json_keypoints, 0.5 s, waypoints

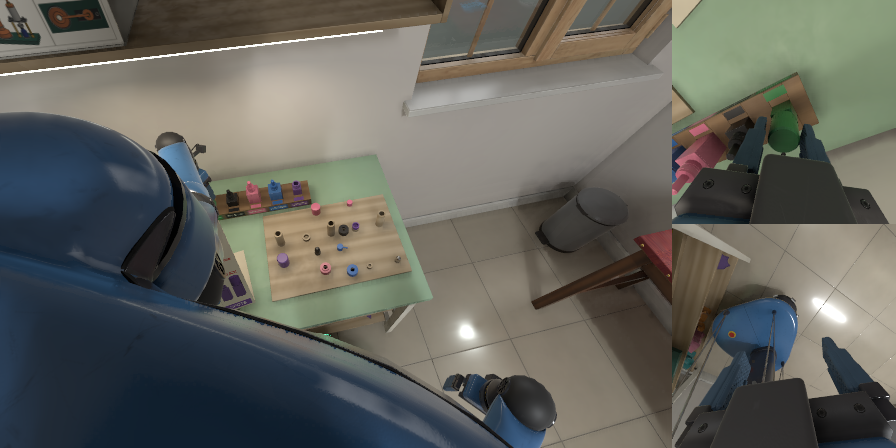R 230 -235 131, 0 0 -100, -8 -100 0, 94. L 367 713 103, 0 -1 -100, -9 100 -1, 44. Base. Head 30 59. Camera 88 34 891, 44 26 -86, 50 -87 0
{"right": {"points": [230.0, -234.9, 251.4, 234.6, -178.6, 131.2, 225.0, -292.1, 131.6]}, "left": {"points": [367.4, 715.1, 222.7, 364.6, 745.3, 102.3, 370.4, 681.4, 103.2]}, "base": [0.0, 0.0, 0.000], "head": [0.525, 1.036]}

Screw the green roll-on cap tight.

{"right": {"points": [229.9, -234.9, 251.4, 234.5, -178.5, 131.2, 224.9, -292.1, 131.6]}, "left": {"points": [367.1, 714.4, 222.9, 349.0, 730.4, 102.7, 386.1, 696.6, 103.1]}}
